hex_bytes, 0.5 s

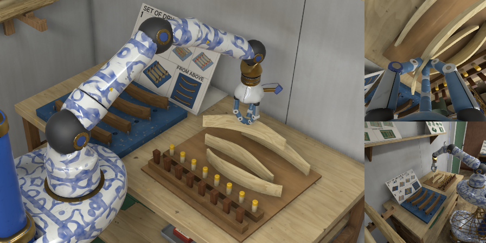R 225 1084 1453, 2 100 4, -46 4 -89, 4, tips 0 -15 147, 6 4 146, -5 4 146. Base. Camera 1240, 1 60 80, 100 -2 0

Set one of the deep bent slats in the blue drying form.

38E8508067ED7EA389FFF800800800800800800800800800800800800
